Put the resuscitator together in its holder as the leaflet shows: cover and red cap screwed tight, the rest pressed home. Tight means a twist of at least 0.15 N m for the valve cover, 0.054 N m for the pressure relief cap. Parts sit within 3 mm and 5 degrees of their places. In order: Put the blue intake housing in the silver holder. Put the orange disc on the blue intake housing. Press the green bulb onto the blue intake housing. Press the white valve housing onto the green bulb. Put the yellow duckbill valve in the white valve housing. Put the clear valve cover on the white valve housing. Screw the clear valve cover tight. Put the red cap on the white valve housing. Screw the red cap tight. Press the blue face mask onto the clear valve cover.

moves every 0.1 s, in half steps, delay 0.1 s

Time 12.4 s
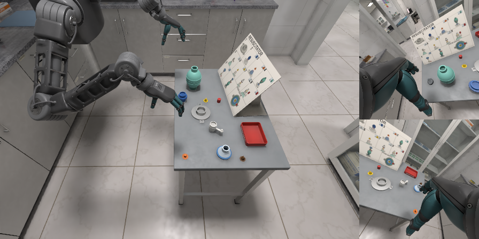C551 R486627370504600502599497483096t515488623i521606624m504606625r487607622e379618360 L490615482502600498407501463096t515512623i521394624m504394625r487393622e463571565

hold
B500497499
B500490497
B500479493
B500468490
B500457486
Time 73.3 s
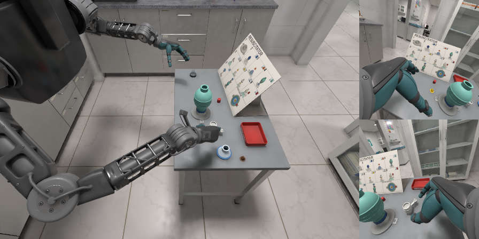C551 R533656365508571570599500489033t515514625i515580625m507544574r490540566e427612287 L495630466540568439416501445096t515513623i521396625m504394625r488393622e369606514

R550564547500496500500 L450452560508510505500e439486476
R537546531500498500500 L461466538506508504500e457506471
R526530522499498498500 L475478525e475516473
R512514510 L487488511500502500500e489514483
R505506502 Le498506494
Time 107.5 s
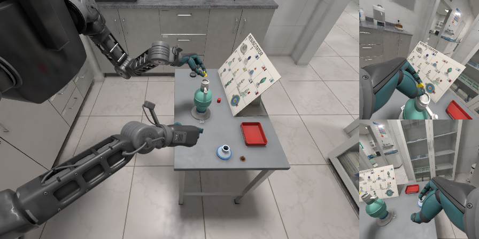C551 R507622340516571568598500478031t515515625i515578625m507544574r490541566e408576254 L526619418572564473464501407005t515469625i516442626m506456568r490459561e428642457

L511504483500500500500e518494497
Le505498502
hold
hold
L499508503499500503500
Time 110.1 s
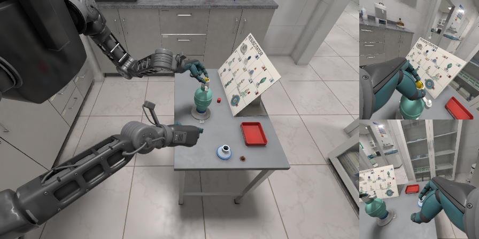C551 R507622340516571568598500478031t515515625i515578625m507544574r490541566e408576254 L528625416570566473465499406015t515473624i515429625m506457572r490460565e428642457

L478462509i500504500
L465456514i501504500e504498509
L461458517
L469468514
L481482507
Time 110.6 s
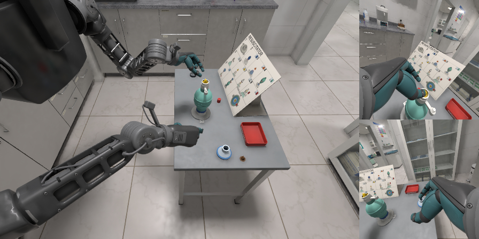C551 R507622340516571568598500478031t515515625i515578625m506544574r490541566e408576254 L521615419571565473465498406013t515473624i515433626m506457574r490460566e428642459

hold
hold
hold
hold
hold
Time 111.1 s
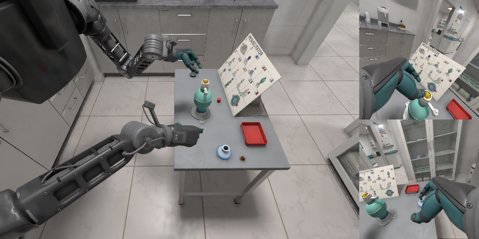C551 R507622340516571568598500478031t515515625i515578625m506544574r490541566e408576254 L519614419570566473465498406013t515473624i515433626m506457574r490460566e428642459

hold
hold
Lt500502500i500497500m500500502
Lt500512502i500486502m499498516
Lt500526502i504473502m498486537
Lt500533499i504471499m497458546
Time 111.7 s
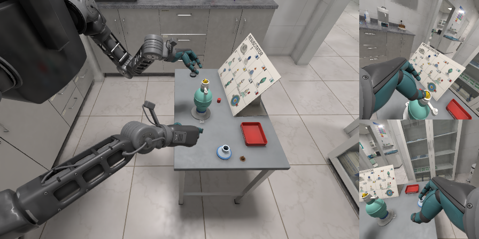C551 R507622340516571568598500478031t515515625i515578625m506544574r490541566e408576254 L519614419570566473465498406034t515485626i516418628m505455593r490460566e428642459

Lt500527496i506477496m499447533
Li506487497m502453514
Lm503474501
Lm502489499
hold
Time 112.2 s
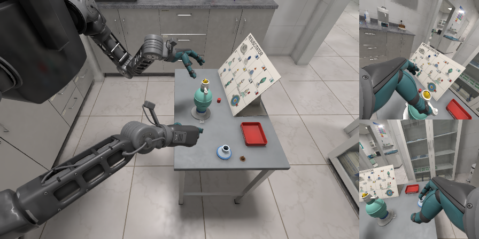C551 R507622340516571568598500478031t515515625i515578625m507544574r490541566e408576254 L519614419570566473465498406096t515512623i524394624m506395625r490460566e428642459

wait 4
Rt500499500i500502501m500500502
Rt500492501i502510502m499502516r500498508
Rt500482501i504518501m498516537r499505532
Rt500477499i505519499m498548546r497536553
Rt500481497i504517497m499558532r498565544
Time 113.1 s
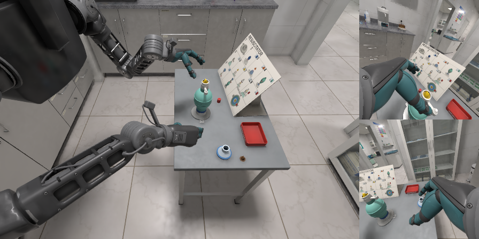C551 R507622340516571568598500478065t515498626i518596627m504560613r489546601e408576254 L519614419570566473465498406096t515512623i524394624m506394625r490460566e428642459

Rm500540512r498559521
Rm500520501r499527502
Ri501501500m500508500r500511498
hold
hold
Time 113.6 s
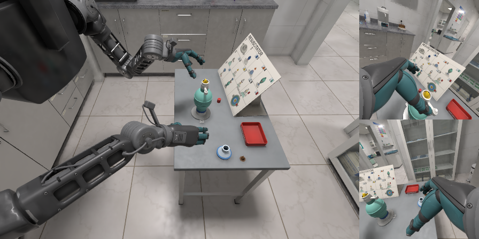C551 R507622340516571568598500478096t515487623i521606624m504606625r488605622e408576254 L519614419570566473465498406096t515512623i524394624m506394625r490460566e428642459

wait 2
L501500502t500499501i500501500m500502500
L500506511501502504500t500481502i500512501m500512500
L501514525503506507500t500482502i500514501m500512500
L501528547504512511500t500487500i500513500m500512500
L502540568508516516500t500492499i500511500m500512500e469496563
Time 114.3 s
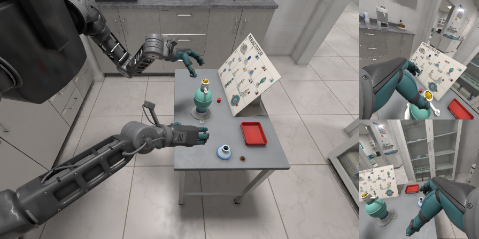C551 R507622340516571568598500478096t515487623i521605624m504606625r488607621e408576254 L519616422568568472463498407074t515496625i524407626m506405625r490460566e426642463

L502554589512522521500i500505500m500506500e462492581
L503560602514524525500i500505500m500505500e456486587
L503566608514526527500t500496500i500501500m500501500e456482586
L502566606516526526500t500495500i500502500m500502500r500500498e459474582
L502566606518526525500t500498500r500500501e462470579
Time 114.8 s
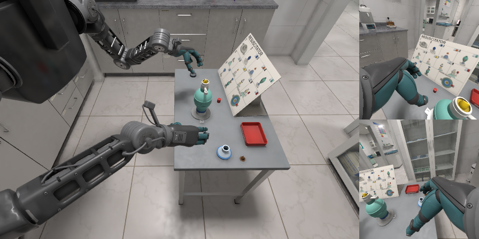C551 R507622340516571568598500478096t515487623i521605624m504606625r488607621e408576254 L519631446546583469445499416059t515488624i524416625m506414625r490460566e415638484

L502566606519526523500t500502500m500502500r500500501e464466574
L502566606521526522500e468462568
L502566606521526522500e475460563
L502564606522526519500e481458557
L502564606522526519500e483458551
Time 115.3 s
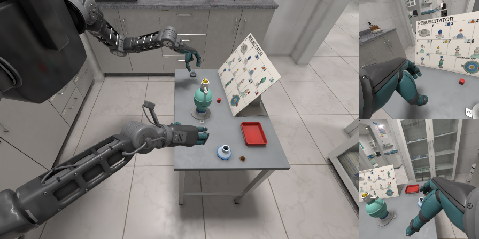C551 R507622340516571568598500478096t515487623i521605624m504606625r488607621e408576254 L519648473521595477427500432058t515489624i524417625m506416625r490460566e408629501

L502564606524524519500e490458547
L501562604525524516500
L502554594523522515500
L500544579520520512500
L501532558514514508500
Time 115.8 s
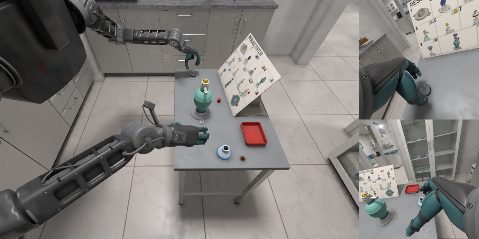C551 R507623340516571568598500478096t515487623i521605624m504606625r488607621e408576254 L519664499504600495414500449058t515489624i524417625m506416625r490460566e407619510

L499522537510508505500
L500510517505504502500
hold
hold
hold
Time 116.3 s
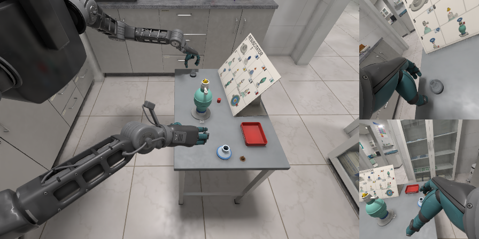C551 R507622340516571568598500478096t515487623i521605624m504606625r488607621e408576254 L519667506500600501411500454058t515489624i524417625m506416625r490460566e407618512

L503502492
L507504485
L512508474499500498500
L514512469
L513518473
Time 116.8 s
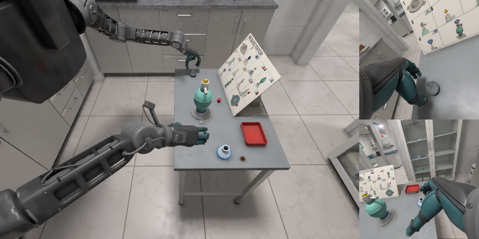C551 R507622340516571568598500478096t515487623i521605624m504606625r488607621e408576254 L521669501501600500411501454058t515489624i524417625m506416625r490460566e409620510

L510526481
L505532490
L500536496
L500536500
L500532500
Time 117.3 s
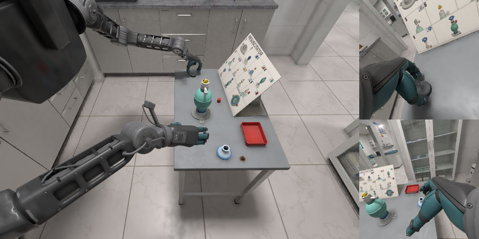C551 R507622340516571568598500478096t515487623i521605624m504606625r488607621e408576254 L523676499501600500411501454058t515489624i524417625m506416625r490460566e410622507

L501522502
L500512500
L500506500
hold
hold
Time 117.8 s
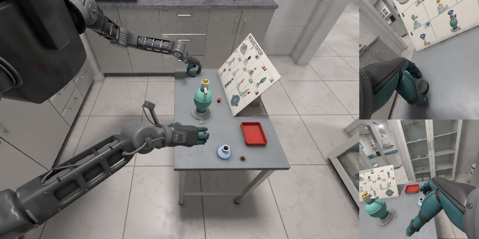C551 R507622340516571568598500478096t515487623i521605624m504606625r488607621e408576254 L523680499501600500411501454058t515489624i524417625m506416625r490460566e411624505

hold
Lt500495500i500505500m500505500
hold
Lt500495500i500505500m500505500
Lt500496500i500505500m500505500
Lt500496500i500505500m500505500
Li500505500m500505500
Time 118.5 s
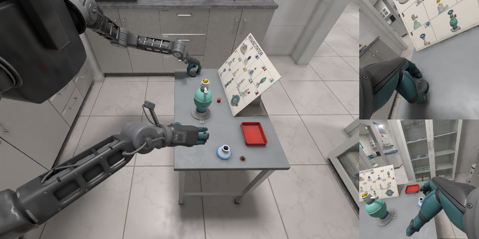C551 R507622340516571568598500478096t515487623i521605624m504606625r488607621e408576254 L523680499501600500411501454046t515484624i524423625m506422625r490460566e410624505

Lt500497500i500505500m500505500
Lt500501500i500506500m500501500
Lt501493499i499503499m500503499r500500499
Lt501484498i499505499m500506498r500500497
Lt502483497
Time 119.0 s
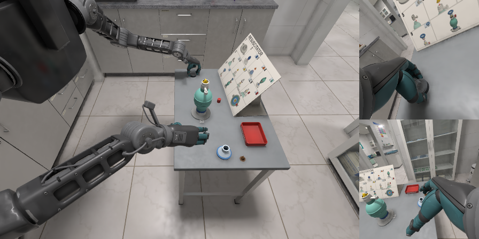C551 R507622340516571568598500478096t515487623i521605624m504606625r488607621e408576254 L523680499501600500411501454039t515482624i524428625m506427625r490460565e410624505

Li499506499m500506498r500500497
Lt501485497i499509498m500509498r500500497
R500502506 L500492500r500500497
R503508518504504500500 L499482498r500500497
R508516538508506499500 L501460491e501486515
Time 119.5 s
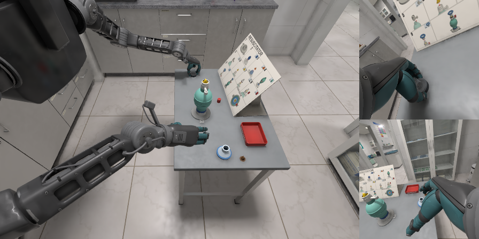C551 R507623341516571568598500478096t515487623i521605624m504606625r488607621e408576254 L523679499501600500411501454038t515481624i524428625m506427625r490460561e410624505

R513526561512510498500 L502436484i499508499r500499497
R518536585515514494500 L504412473
R522544603518516495500 L506394459500496500500
R523548611521518494500e548602574 L505386445500494500500t500483497i499508498r500499498
R525548615521520492500e539606586 L506386431500492500500t501481496i499509498m500510497
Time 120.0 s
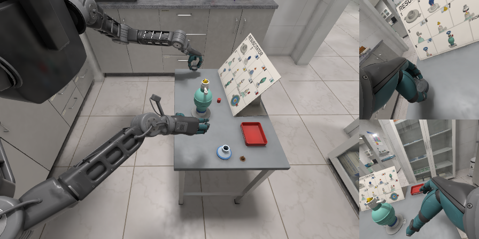C551 R512631360524562574595501468096t515487623i521605624m504606625r488607621e417590262 L523659492502600500412502452038t515481624i524428626m506427625r490459557e413620508

R523552615520520490500e529610598 L506394421498488501500t501479496i499510498r500499499
R522554614520520490500e519610611 L508400414498486501500t502478495i499510498m499511497r500499500
R521554605520518490500e508600610 L509406407498484501500
R521550593518518491500e500582605 L509410400501482502500
R516540569512514493500e496558585 L508424403501484502500
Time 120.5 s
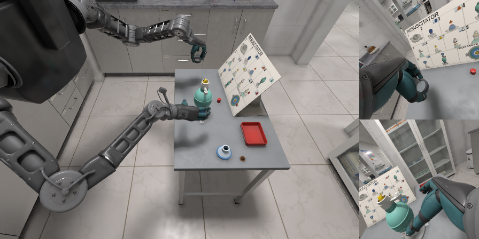C551 R519645391542545579588501452096t515487623i521605624m504606625r488607621e424620292 L525631468502600500419501441038t515480624i524428626m506427626r490457556e433620499

R508526542507508495500e493534554 L508440415500486500500
R503516520504504499500e494520530 L506456425500488500500e562490450
R502510512502504499500e496512519 L506460427498490501500e569442495
L508466426498490501500e572394532
L507468435500490500500e571372535
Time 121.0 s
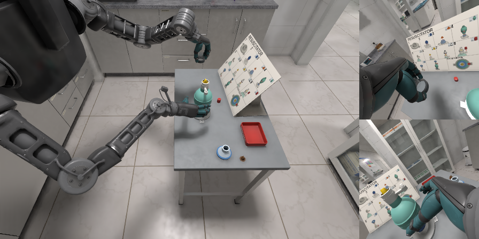C551 R520649397547541578585501448096t515487623i521605624m504606625r488607621e423626301 L526619448502600500426501433038t515480624i524428626m506427626r490457556e452609493

R501500502 L506476431499490503500e566382509
L505482412499490503500e568398476
L509488394498490501500e570410448
L510498391498492501500e563430431
L508508405498494501500e547456433
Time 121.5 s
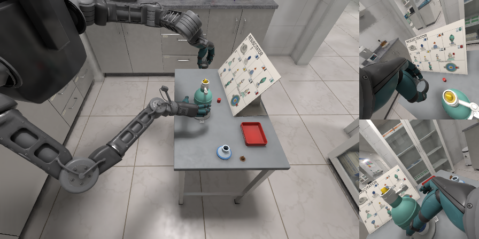C551 R520649398547541578585501448096t515487623i521605624m504606625r488607621e423626301 L528615425502600500432501426038t515481624i524428626m506427626r490457556e469585486

L506514431498496501500e531478445
L504512455e519482465
L502508478t501480496e509488484
Lt501485497i499508498m501508497e504490494
hold
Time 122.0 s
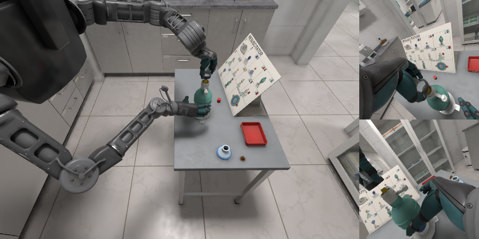C551 R520649398547541578585501448096t515487623i521605624m504606625r488607621e423626301 L529617414501600499434500425038t515481624i524428626m506427626r490457556e473580477

hold
R505504507 Lt501484497
R508508514502498499500
R516514530501498497500
R521522539
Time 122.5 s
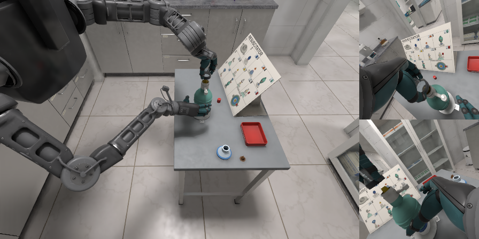C551 R522651400547541579586501449096t515487623i521605624m504606625r488607621e424626304 L529617414501600499434500425038t515481624i524429625m507428625r490457556e473580478

R527524548
R527524548e518500557
R525520542e517496549
R518516531
R512510519
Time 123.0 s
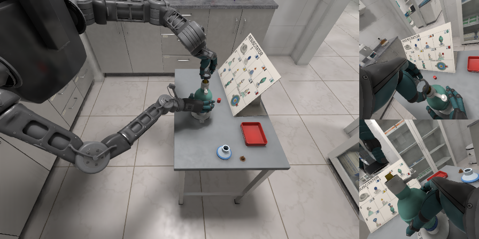C551 R528656411547540579586500449096t515487623i521605624m504606625r488607621e428627318 L529617414501600499434500425038t515481624i524429625m507428625r490457556e473580478

R505506509t500505502i500495501m500495500r500495500
R503502503
Ri500496500m500495500r500495500
Rt500501500i500504499m500495500r500495500
Rt501500500m500495500r500495500
